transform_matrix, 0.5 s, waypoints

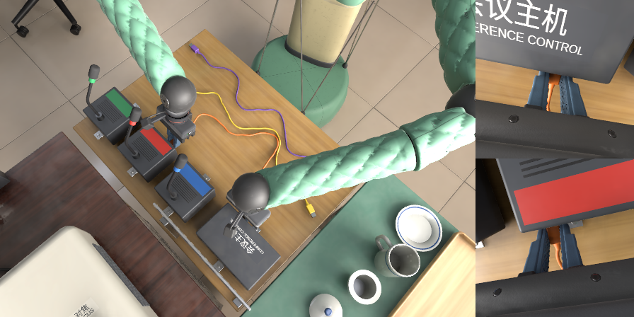R 822 -175 49, 23 -9 -97, -33 -94 0, 15. L 922 110 51, 2 -1 -100, -33 -94 0, 15. Camera 1124 163 1017, -33 -14 -93, -45 89 2
right matrix: 0.915 -0.331 0.230 0.822 -0.320 -0.944 -0.085 -0.175 0.245 0.005 -0.969 0.049; gripper: 0.015
left matrix: 0.944 -0.331 0.019 0.922 -0.331 -0.944 -0.008 0.110 0.021 0.001 -1.000 0.051; gripper: 0.015

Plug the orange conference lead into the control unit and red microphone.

right matrix: 0.911 -0.332 0.243 0.821 -0.321 -0.943 -0.086 -0.175 0.258 0.001 -0.966 0.048; gripper: 0.000
left matrix: 0.943 -0.330 0.041 0.921 -0.330 -0.944 -0.014 0.110 0.043 -0.001 -0.999 0.049; gripper: 0.000
